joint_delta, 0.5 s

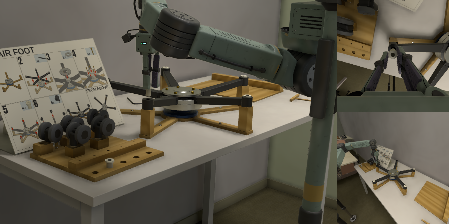R joints -66 105 77 107 72 97 -64, 678 78 170, 0 0 -100, 33 -94 0, 22. Torso joints 600. Base. Camera -387 1250 513, 62 -74 -26, -76 -65 3

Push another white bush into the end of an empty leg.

R501496504501505495501478 B500500500
